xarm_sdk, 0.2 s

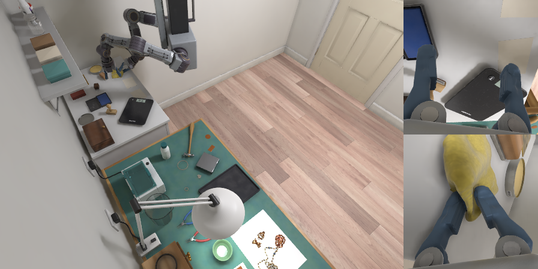R 429 -122 82, 84 5 -54, 54 3 84, 9. L 463 87 205, 0 0 -100, -100 0 0, 70. Base. Camera 214 1382 1182, -15 -57 -81, -97 26 -1
right.set_servo_cartesian([429.5, -121.9, 82.3, 122.7, 0.0, 93.3])
right.set_gripper_position(105)
left.set_servo_cartesian([463.4, 86.9, 204.6, 179.8, -0.2, -90.1])
left.set_gripper_position(822)
base.move(0.0, 0.0, 0.0)

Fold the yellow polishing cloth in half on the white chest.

right.set_servo_cartesian([424.1, -122.5, 88.3, 122.7, 0.1, 93.3])
right.set_gripper_position(266)
left.set_servo_cartesian([463.4, 86.8, 204.4, 179.8, -0.2, -90.1])
